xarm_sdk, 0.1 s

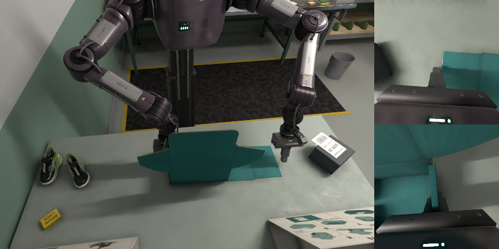R 498 -211 49, 26 -6 -96, -22 -98 0, 9. L 600 255 40, 34 -5 -94, -21 -98 -3, 0. Base. Camera 974 -271 839, -63 18 -75, 28 96 -1
right.set_servo_cartesian([497.9, -210.8, 48.5, 179.9, -15.7, -12.5])
right.set_gripper_position(72)
left.set_servo_cartesian([600.3, 255.2, 40.2, -178.1, -20.2, -13.1])
left.set_gripper_position(0)
base.move(0.0, 0.0, 0.0)

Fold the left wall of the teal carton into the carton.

right.set_servo_cartesian([498.0, -212.2, 44.5, 179.9, -16.8, -12.4])
right.set_gripper_position(58)
left.set_servo_cartesian([600.4, 254.7, 40.1, -178.1, -20.2, -13.1])
left.set_gripper_position(3)
base.move(0.1, 0.1, 0.0)
